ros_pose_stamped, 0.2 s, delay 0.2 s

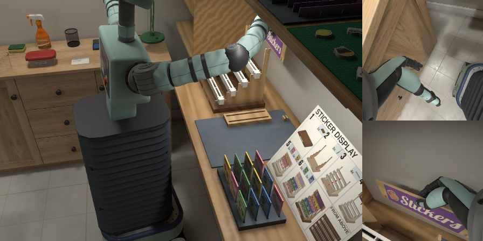R 672 -42 1191, 10 61 -79, 99 -15 1, 0, tips 12 33 105, 17 46 105, 3 45 105. L 68 431 751, -24 -52 -82, -34 -74 58, 81, tips 13 10 103, 18 -89 104, 3 -90 105. Base. Camera -162 -1284 1844, 24 75 -62, 95 -32 -1
right_pose: {position: {x: 0.6724, y: -0.0425, z: 1.1908}, orientation: {x: -0.714, y: -0.619, z: -0.251, w: 0.209}}
right_gripper: {position: 0.0001}
right_thumb: {thumb_x: 0.0122, thumb_y: 0.0327, thumb_z: 0.1048}
right_index: {index_x: 0.0175, index_y: 0.0456, index_z: 0.1053}
right_middle: {middle_x: 0.0027, middle_y: 0.0451, middle_z: 0.1051}
left_pose: {position: {x: 0.0678, y: 0.4309, z: 0.7511}, orientation: {x: 0.931, y: -0.205, z: -0.065, w: 0.294}}
left_gripper: {position: 0.0806}
left_thumb: {thumb_x: 0.0127, thumb_y: 0.0103, thumb_z: 0.1033}
left_index: {index_x: 0.0178, index_y: -0.0890, index_z: 0.1043}
left_middle: {middle_x: 0.0034, middle_y: -0.0895, middle_z: 0.1052}
base: {forward: 0.0000, left: 0.0000, turn_left: 0.000}

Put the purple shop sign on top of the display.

right_pose: {position: {x: 0.6421, y: 0.0174, z: 1.2392}, orientation: {x: -0.714, y: -0.619, z: -0.253, w: 0.208}}
right_gripper: {position: 0.0000}
right_thumb: {thumb_x: 0.0124, thumb_y: 0.0399, thumb_z: 0.1026}
right_index: {index_x: 0.0172, index_y: 0.0414, index_z: 0.1038}
right_middle: {middle_x: 0.0031, middle_y: 0.0415, middle_z: 0.1034}
left_pose: {position: {x: 0.0678, y: 0.4307, z: 0.7513}, orientation: {x: 0.931, y: -0.205, z: -0.065, w: 0.294}}
base: {forward: 0.0001, left: 0.0001, turn_left: 0.000}
